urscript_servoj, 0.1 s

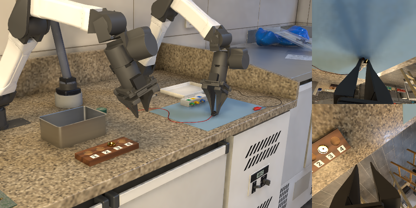R joints 18 34 65 60 75 37, 483 -88 110, 24 35 -90, 22 89 41, 29. L joints -6 24 100 50 64 -78, 446 305 14, 15 -42 -90, 96 29 3, 16. Camera 1181 -744 428, -67 68 -30, 71 70 2
servoj([0.3165, 0.5991, 1.1395, 1.0475, 1.3044, 0.6410]) # right
rq_move(157) # right
servoj([-0.1041, 0.4169, 1.7379, 0.8673, 1.1245, -1.3582]) # left
rq_move(201) # left

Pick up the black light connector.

servoj([0.3229, 0.6044, 1.1333, 1.0299, 1.2856, 0.6731]) # right
servoj([-0.1039, 0.4165, 1.7378, 0.8713, 1.1178, -1.3463]) # left
rq_move(235) # left
